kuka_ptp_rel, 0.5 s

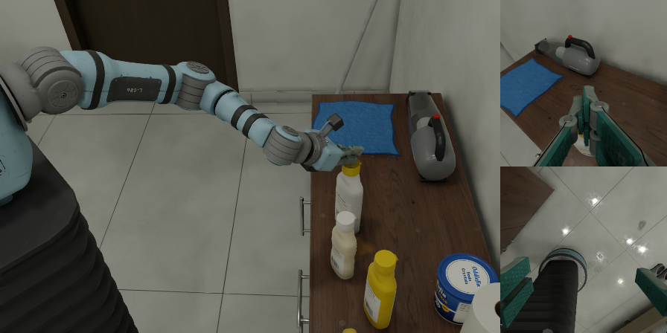R joints 70 0 46 0 -115 0, 552 -213 326, 0 0 -100, 0 -100 0, 120. L joints -6 63 85 7 -78 -95, 300 702 242, 7 82 -57, 98 -15 -10, 0. Torso joints 488. Camera 843 38 1017, -59 42 -69, 64 77 -8

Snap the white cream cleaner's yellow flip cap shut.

R: PTP_REL {A1 -0.28, A2 0.33, A3 0.57, A4 0.27, A5 -0.25, A6 -0.20}
L: PTP_REL {A1 -9.75, A2 14.84, A3 17.25, A4 12.65, A5 -10.79, A6 12.67}
L: GRIP(55.4)
